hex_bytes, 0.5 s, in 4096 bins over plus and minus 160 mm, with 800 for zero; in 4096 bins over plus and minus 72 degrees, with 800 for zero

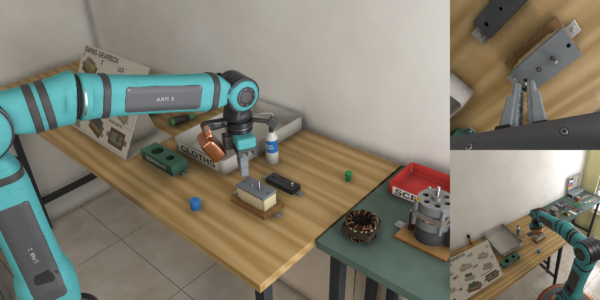R -13 670 996, 0 100 0, 26 0 -96, 8. Camera 762, -5 52 85, 100 9 0

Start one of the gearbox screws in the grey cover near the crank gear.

7F880088C800800800FF1
